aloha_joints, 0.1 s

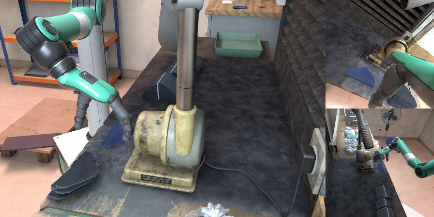R joints 38 20 78 37 -89 -77, 595 -236 813, 1 0 -100, 75 66 1, 119, tips 21 -14 152, 29 126 155, 6 130 154. Camera 1247 -460 1236, -74 47 -48, 53 85 0
[0.658, 0.346, 1.355, 0.642, -1.558, -1.343, 1.00, 0.021, -0.014, 0.152, 0.029, 0.126, 0.155, 0.006, 0.130, 0.154]

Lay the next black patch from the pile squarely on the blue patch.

[0.661, 0.371, 1.324, 0.645, -1.556, -1.342, 0.95, 0.022, -0.008, 0.153, 0.029, 0.121, 0.155, 0.006, 0.123, 0.154]
